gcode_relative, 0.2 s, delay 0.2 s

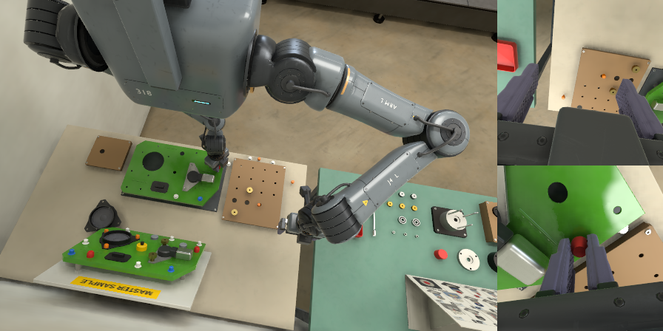R 10 55 65, 1 0 -100, -87 49 0, 18. L 280 369 320, 0 0 -100, 0 -100 0, 94. Base. Camera 451 206 1135, -40 -2 -92, -17 98 5

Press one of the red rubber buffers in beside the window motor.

T1 G91 G1 X0.0 Y0.0 Z-5.1 A0.0 B0.0 C0.0 S0.0
